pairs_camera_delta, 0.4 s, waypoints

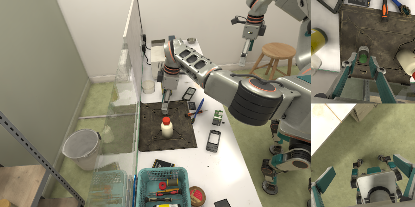R 442 -225 948, 10 72 69, 51 -63 59, 144. L 42 -2 877, -11 72 69, -3 69 -72, 35. Camera 669, -10 -72 -69

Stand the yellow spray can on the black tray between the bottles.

R: position x=+0 y=+0 z=+0 rotation rx=-0.7 ry=+0.5 rz=-0.5 grip=+1 | L: position x=+2 y=-22 z=-21 rotation rx=-0.2 ry=+0.1 rz=-0.1 grip=-1
